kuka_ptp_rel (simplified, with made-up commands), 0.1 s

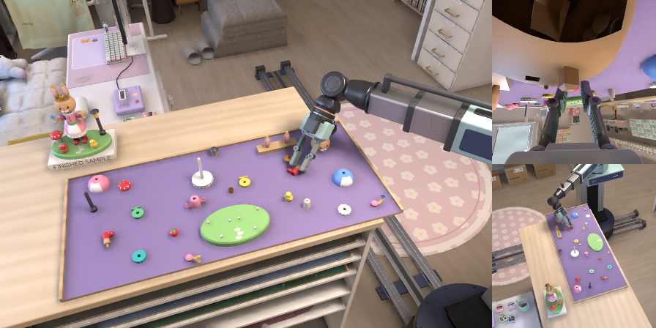R joints 54 87 80 80 41 -85 91, 540 -423 874, 56 35 -75, -53 85 0, 22. Torso joints 591. Base. Camera 874 295 1669, -17 -68 -71, -96 28 -4

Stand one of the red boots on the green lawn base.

PTP_REL {A1 0.05, A2 -0.04, A3 -0.3, A4 -0.3, A5 0.00, A6 0.00, A7 -0.07}
